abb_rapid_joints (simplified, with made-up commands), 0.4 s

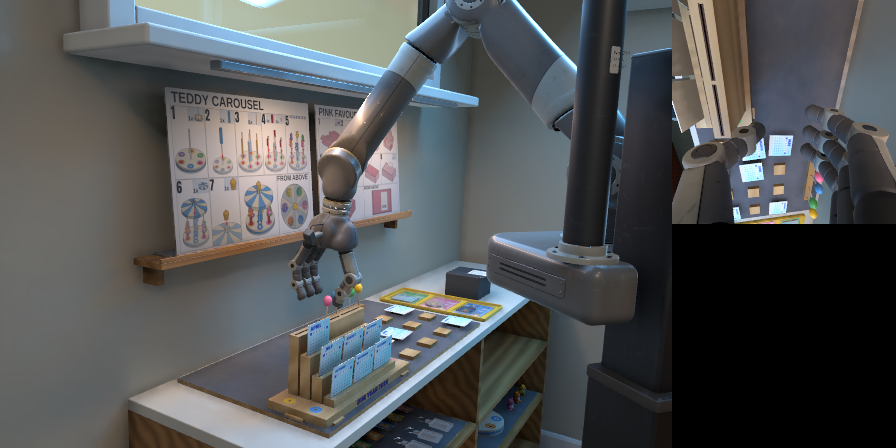R joints -29 35 15 111 -27 32 10, 468 357 156, 10 9 -99, 77 62 13, 50, tips 0 -38 176, 30 36 178, 0 36 178, -30 36 178. Torso joints 801. Base. Camera -671 697 478, 94 -30 -14, -30 -95 3
MoveAbsJ [-29.2,35.4,14.7,111.5,-26.8,31.8,10.0], v10, fine, tool0;
g_MoveTo 50.1;
Set_thumb [0.0,-37.6,176.1];
Set_index [30.3,36.0,178.4];
Set_middle [0.0,35.8,178.0];
Set_ring [-30.3,36.0,178.2];
Set_torso [801.5];
Set_base [0.0,0.0,0.0];

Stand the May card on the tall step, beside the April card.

MoveAbsJ [-20.6,42.6,13.5,108.3,-27.6,26.1,3.5], v300, fine, tool0;
g_MoveTo 50.2;
Set_thumb [0.0,-37.8,176.1];
Set_index [30.3,36.2,178.4];
Set_middle [0.0,36.0,177.9];
Set_ring [-30.3,36.2,178.1];
